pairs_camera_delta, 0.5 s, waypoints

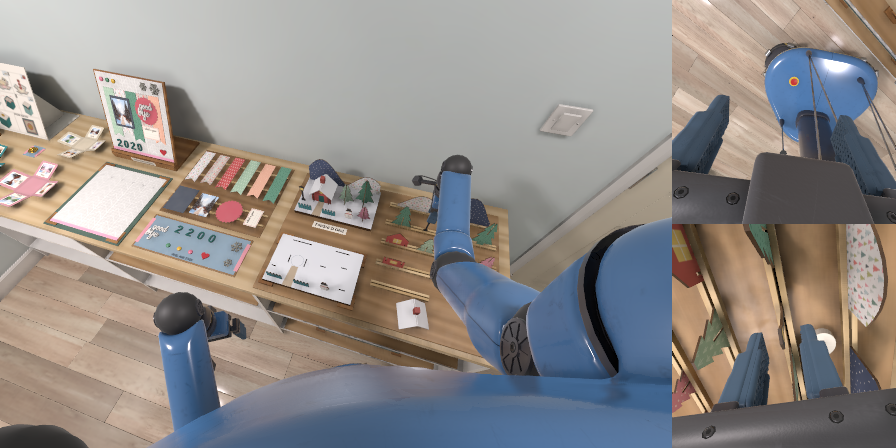R 327 -29 949, 0 54 84, 30 -80 52, 30. L -285 284 701, 1 54 84, 98 -19 11, 94. Base. Camera 898, 0 -54 -84

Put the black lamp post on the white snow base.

R: position x=-1 y=+17 z=+24 | L: position x=+0 y=+0 z=+0 | base forward=+0 left=+0 turn_left=+0.0
